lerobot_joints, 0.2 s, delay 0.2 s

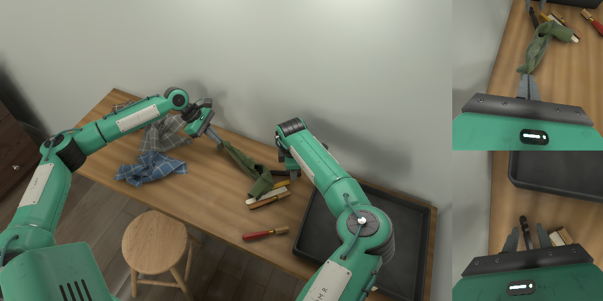R joints 100 15 -116 64 -81 79 -65, 749 -145 35, 7 -19 -98, -93 -36 0, 39. L joints 75 36 -71 74 108 -68 -60, 731 135 74, 8 -67 -74, -100 -3 -9, 2. Torso joints 575. Base. Camera 133 -191 927, 53 26 -80, 44 -90 0
{"right_j1.pos": 100.1, "right_j2.pos": 15.3, "right_j3.pos": -115.6, "right_j4.pos": 63.6, "right_j5.pos": -81.5, "right_j6.pos": 79.2, "right_j7.pos": -65.1, "right_grip.pos": 35, "left_j1.pos": 75.0, "left_j2.pos": 35.9, "left_j3.pos": -70.7, "left_j4.pos": 73.7, "left_j5.pos": 108.2, "left_j6.pos": -68.3, "left_j7.pos": -60.2, "left_grip.pos": 2, "t1.pos": 575.0, "forward.pos": 0.0, "left.pos": 0.0, "turn_left.pos": 0.0}

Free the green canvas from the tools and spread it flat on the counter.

{"right_j1.pos": 104.1, "right_j2.pos": 19.0, "right_j3.pos": -113.2, "right_j4.pos": 69.6, "right_j5.pos": -79.6, "right_j6.pos": 81.5, "right_j7.pos": -66.4, "right_grip.pos": 41, "left_j1.pos": 75.1, "left_j2.pos": 35.9, "left_j3.pos": -70.7, "left_j4.pos": 73.8, "left_j5.pos": 108.1, "left_j6.pos": -68.2, "left_j7.pos": -60.2, "left_grip.pos": 0, "t1.pos": 575.0, "forward.pos": 0.0, "left.pos": 0.0, "turn_left.pos": 0.0}
